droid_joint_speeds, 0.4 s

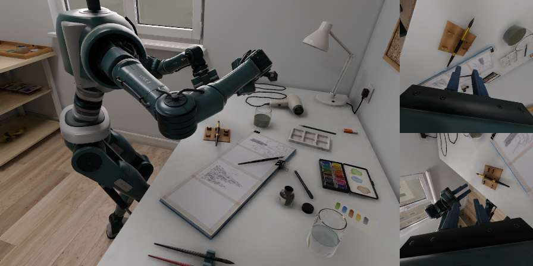R joints 51 76 -43 106 -54 70 30, 434 -255 1036, 15 77 -62, -5 -62 -79, 34. L joints 48 8 -56 103 -138 87 145, 446 -90 907, 28 -45 -85, 91 -16 39, 26. Torso joints 378. Base. Camera -29 -988 1368, 36 77 -53, 92 -40 3

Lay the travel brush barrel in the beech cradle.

[0.00, 0.00, 0.00, 0.00, 0.00, 0.00, 0.00, 0.70, -0.02, 0.06, 0.17, 0.16, 0.11, 0.06, 0.12, 0.77, 0.000, 0.000, 0.000, 0.000]
